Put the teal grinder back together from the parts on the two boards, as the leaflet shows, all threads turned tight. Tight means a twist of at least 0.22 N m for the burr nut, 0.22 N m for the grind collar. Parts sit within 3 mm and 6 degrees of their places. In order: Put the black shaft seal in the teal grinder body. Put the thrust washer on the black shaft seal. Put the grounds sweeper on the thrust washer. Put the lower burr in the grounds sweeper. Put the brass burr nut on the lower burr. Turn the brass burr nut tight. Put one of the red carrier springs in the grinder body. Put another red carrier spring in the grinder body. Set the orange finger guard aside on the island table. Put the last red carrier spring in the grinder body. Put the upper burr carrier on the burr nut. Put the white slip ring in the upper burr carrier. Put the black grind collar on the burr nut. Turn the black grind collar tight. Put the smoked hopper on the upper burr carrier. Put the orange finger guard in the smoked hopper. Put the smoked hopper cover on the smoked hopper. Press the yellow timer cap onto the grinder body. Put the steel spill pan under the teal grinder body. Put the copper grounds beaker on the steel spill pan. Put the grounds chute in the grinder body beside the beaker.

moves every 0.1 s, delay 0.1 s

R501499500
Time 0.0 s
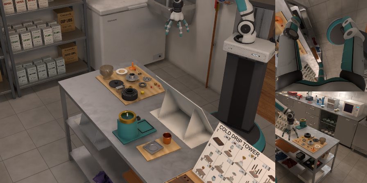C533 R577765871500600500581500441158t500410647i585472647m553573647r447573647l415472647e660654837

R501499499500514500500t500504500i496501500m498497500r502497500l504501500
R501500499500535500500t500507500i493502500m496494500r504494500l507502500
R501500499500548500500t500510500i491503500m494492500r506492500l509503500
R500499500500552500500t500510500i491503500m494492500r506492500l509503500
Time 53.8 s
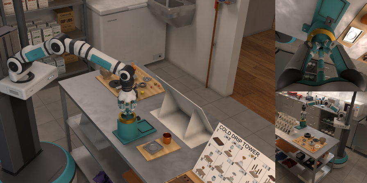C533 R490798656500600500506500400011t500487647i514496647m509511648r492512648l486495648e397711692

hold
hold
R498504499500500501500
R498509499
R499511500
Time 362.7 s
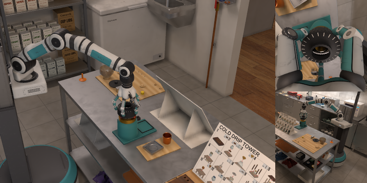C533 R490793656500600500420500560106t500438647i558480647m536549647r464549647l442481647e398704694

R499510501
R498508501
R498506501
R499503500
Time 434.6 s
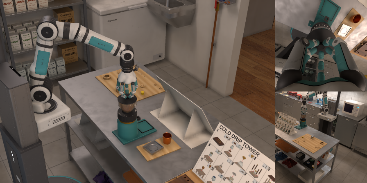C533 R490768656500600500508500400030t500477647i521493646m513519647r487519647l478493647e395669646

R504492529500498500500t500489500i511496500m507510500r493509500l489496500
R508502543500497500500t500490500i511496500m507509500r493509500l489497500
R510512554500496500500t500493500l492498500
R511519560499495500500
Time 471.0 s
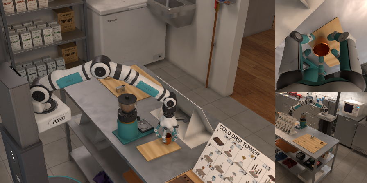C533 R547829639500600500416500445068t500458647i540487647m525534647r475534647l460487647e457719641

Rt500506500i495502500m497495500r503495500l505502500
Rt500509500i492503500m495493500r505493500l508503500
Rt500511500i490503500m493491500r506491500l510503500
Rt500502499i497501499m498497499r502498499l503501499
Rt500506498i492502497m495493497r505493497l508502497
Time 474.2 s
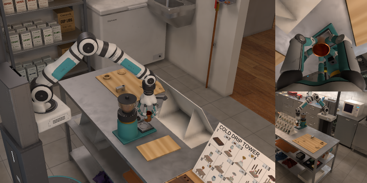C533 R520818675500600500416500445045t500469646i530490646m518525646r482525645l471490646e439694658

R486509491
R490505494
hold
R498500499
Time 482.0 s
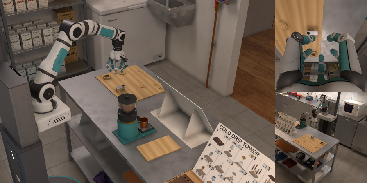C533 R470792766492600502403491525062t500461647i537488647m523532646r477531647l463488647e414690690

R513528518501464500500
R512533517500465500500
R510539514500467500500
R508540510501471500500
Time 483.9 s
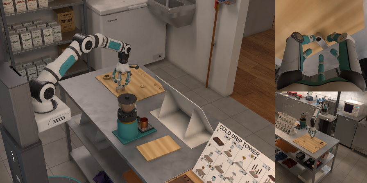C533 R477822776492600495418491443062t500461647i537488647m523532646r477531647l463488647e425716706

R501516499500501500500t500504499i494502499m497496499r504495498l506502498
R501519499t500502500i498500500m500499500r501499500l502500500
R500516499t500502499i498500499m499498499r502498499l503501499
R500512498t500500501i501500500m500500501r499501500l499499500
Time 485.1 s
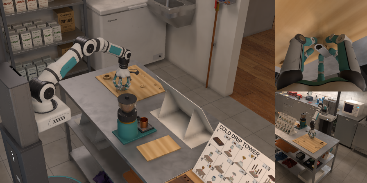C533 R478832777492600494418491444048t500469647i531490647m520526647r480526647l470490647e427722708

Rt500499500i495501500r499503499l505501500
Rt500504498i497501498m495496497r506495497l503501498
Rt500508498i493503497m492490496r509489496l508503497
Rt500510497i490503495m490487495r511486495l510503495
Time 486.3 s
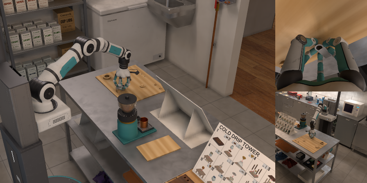C533 R478832777493600494418491444039t500472646i519494643m518520645r481520646l481494643e427722708

R500487498500501500500
R499479498500504500500
R499473497500509500500i496498498m488496496
R499467493500519500500
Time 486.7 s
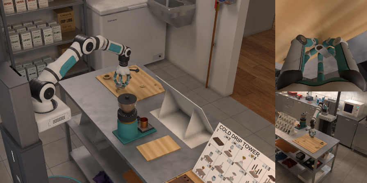C533 R478826776492600495415491448039t500472646i519494644m519520646r482521646l481494643e426719707

R498463487500528501500
R497466481500532501500t500507497m487496496r513497496l503498499
R496473476500534500500
R495480474500535500500
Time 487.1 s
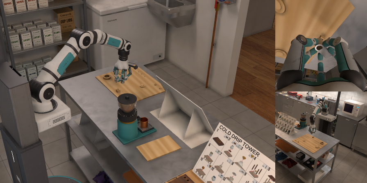C533 R477812770491600499401491487039t500472646i519494643m519520646r482521646l481493643e424707701

R494484473500535501500m486497495r514497496
R495489473500535501500
R496492473500536500500
R495494474500536500500
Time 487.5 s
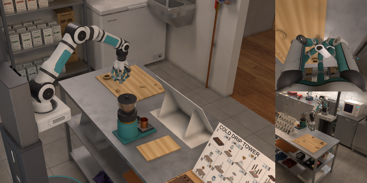C533 R475806759491600504409490540039t500472646i519494643m518521646r482521646l481493643e420695692

R495495475500535501500
R495496476500535501500
R495497476500535500500
R496498476500535500500i496497499r514496495l504497499
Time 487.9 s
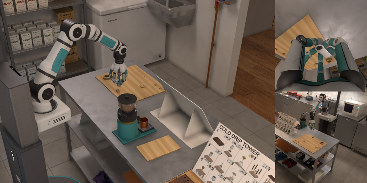C533 R473804749494599509443490581039t500472646i519494643m518521646r482521646l481493643e416687684

R496498477500535500500
R496499478500535500500
R497499478500535501500
R498499477500536501500
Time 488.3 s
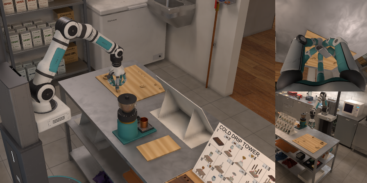C533 R471804739500599511492489599039t500472646i519493643m518521646r482521646l481493643e412681677

R499499478500536500500
R499499479500535500500
R500499479500535500500
R502498479500536500500
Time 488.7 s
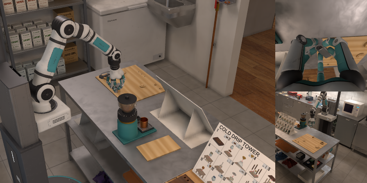C533 R471804730505599510544489589039t500472646i519493644m518521646r482521646l481493644e409678672

R502499479500536500500
R503499479500535500500
R505499479500535500500
R506499480500536500500
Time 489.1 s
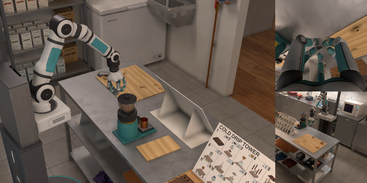C533 R472804721509599506584489553039t500472646i519493644m518521646r482521646l481493644e407676669

R506499481500536500500
R507499480500536500500
R508499480500536499500
R509499481499535499500
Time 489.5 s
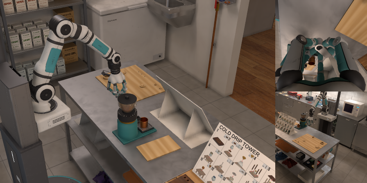C533 R476804713511599501599489501039t500472646i519493644m518521646r482521646l481493644e407675667

R510499482499535500500
R511499482500536500500
R513498482500536499500
R513499482500536500500
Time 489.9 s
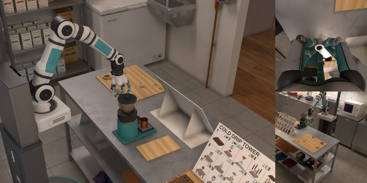C533 R480804705510599494586488450039t500472646i519493644m518521646r482521646l481493644e409676666

R514500483500535500500
R516499483500535499500
R516498484500535499500
R517499484500536500500
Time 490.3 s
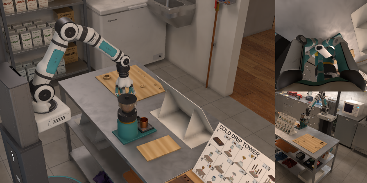C533 R487804698506599490548488413039t500472646i519493644m518521646r482521646l481493644e414678665

R519499484500536500500
R520500484500535500500
R521499483500535499500
R522499483499535499500
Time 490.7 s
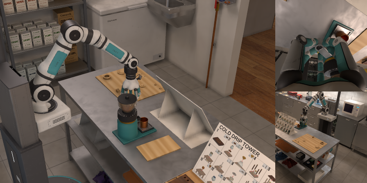C533 R495804691499599489496488401039t500472646i519493644m518521646r482521646l481493644e420681664

R523499482499535500500
R525499481500535500500
R528499479500534500500
R529499478500532500500
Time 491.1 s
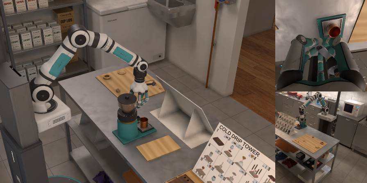C533 R506804684493599490446488417039t500472646i519493644m518521646r482521646l481493644e428686662

R528499478500528499500
R522499482500521499500
R515500486500513500500i496496499l504499498
R501504488500506500500
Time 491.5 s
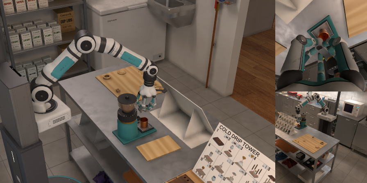C533 R517804675490599493419488443039t500472646i519493644m518521646r482521646l481493644e436692659

R489507490
R486506492i496499498
R490504494
R495502496
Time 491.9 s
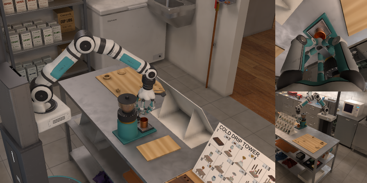C533 R514807671490599494417488446039t500472646i519490644m518521646r482521646l481493643e436691657

Ri496502498l504498499
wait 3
R499499500
R499499501
hold
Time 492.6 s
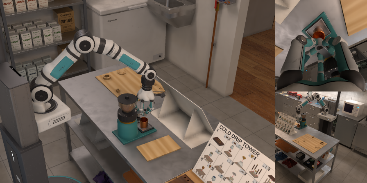C533 R514808671490599493417488445039t500473646i520491644m518521646r482521646l481493644e436691656

Rt500506497i496503498m486496495l504497498
hold
hold
R497501499
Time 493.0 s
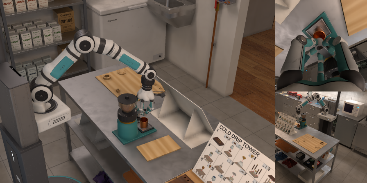C533 R513808671490599493417488445039t500473645i520492644m518521646r482521646l481492643e436691657

R495503499
R496503499t500505498l503500499
R498503499
R499503499r515495494l503502499
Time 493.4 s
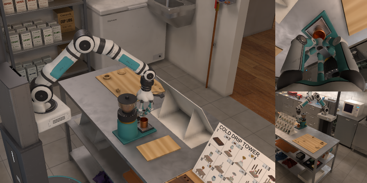C533 R512809671490599493417488445040t500473645i520492644m518522646r481521646l481491643e435690657

hold
R499502499
hold
hold
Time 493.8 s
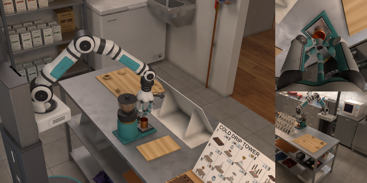C533 R513810671490599493417488445039t500473645i520492644m518522646r482521646l481491644e436691657

R498500500t500504498l503502498
hold
hold
R499503500
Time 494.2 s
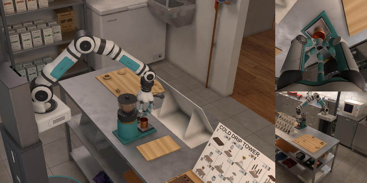C533 R513810671490599493417488445040t500473645i520492644m518522646r482521646l481492643e436691657

R499507500
R499507500
R499504500500500500500
hold
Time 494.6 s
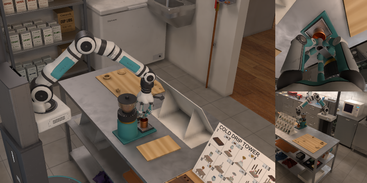C533 R513813671490599493417488445040t500473645i520492644m519522646r482522646l481492643e437692657

Rt500504499
Rr514495495
hold
Rt500503499i497502498m489496496r510496496l502501499
R498500499t500501500i499501500m496499499r504499499l501500500
Rt500499500i501500500m500501500r500500499l499500500
Rm500501500r500501500
Rt500499500i501499500m500501500r500501500l499500500
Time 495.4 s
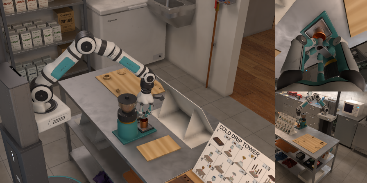C533 R512813671490599493417488445042t500472646i521492644m520522646r481522646l480492644e437692657

Rt500499500i501499500m500502500r500502500l499499500
R499499500t500497500i503499500m501503500r499503500l497499500
Rt500495499i504499500m502505500r498505500l496499500
Rm501505500r498504500
Rt500499500i502499500m501503500r499502500l498499500
Ri504499501m499501500l495499501
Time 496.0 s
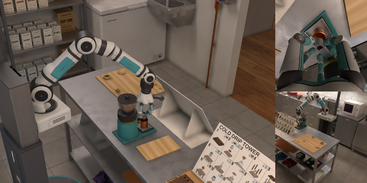C533 R512813671490599493417488445051t500467645i525491644m522526646r479526646l477491644e437692657

Rt500500501i506499501r501501500l493499502
R500498499t500498501i506499502l493499502
R500493499l495499502
R500488500t500497500i504499501m500502500r499502500l496499501
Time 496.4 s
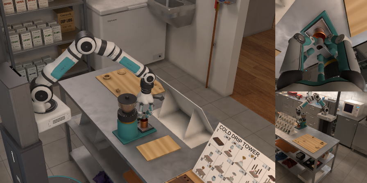C533 R512813671490599493417488445052t500467646i530490645m522527646r479527646l471490645e437692657

R502486502t500494500i507498500m502505500r497505500l493498500
R504485504500500499500t500492500i510497500m504507500r495507500l490497500
R507482505501500498500t500490500i511497500m506509500r494509500l489497500
R509478505502500498500t500489500i512497500m507510500r493510500l488497500
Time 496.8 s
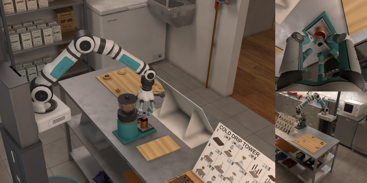C533 R514808672490599493417488445062t500460646i536488646m523531646r477531646l464488646e436691657

R509476505502500497500t500489500i511496500m507510500r493510500l489497500
R508475505502500497500t500489500i511496500m507510500r493510500l488496500
R507475505502500497500t500489500i511496500m507510500r493510500l489496500
R506475504503500496500t500490500i510497500m506508500r494508500l490497500
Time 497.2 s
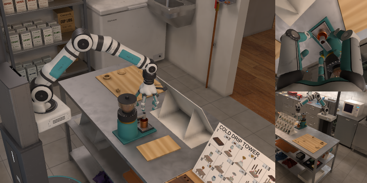C533 R518798674494600496417493445089t500447646i550484646m531542646r469543646l450484646e433688657

R506474504503500496500
R506476503502500497500m502503500r498503500
R505481503
R502487502
